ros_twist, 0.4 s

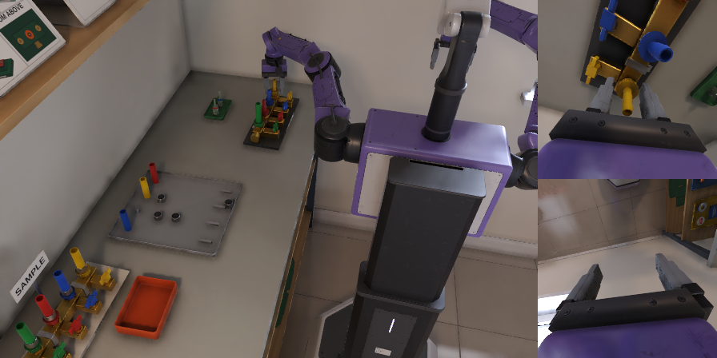R 544 -60 291, 0 0 -100, 0 100 0, 94. L 599 542 75, 0 0 -100, -27 96 0, 46. Base. Camera -910 156 1046, 71 19 -68, 26 -97 -1

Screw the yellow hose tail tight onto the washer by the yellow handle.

right_twist: {linear: {x: 0.000, y: 0.000, z: 0.000}, angular: {x: 0.00, y: 0.00, z: 0.00}}
right_gripper: {position: 0.094}
left_twist: {linear: {x: -0.002, y: 0.000, z: 0.000}, angular: {x: 0.00, y: 0.01, z: 2.05}}
left_gripper: {position: 0.046}
cmd_vel: {linear: {x: 0.000, y: 0.000}, angular: {z: 0.000}}
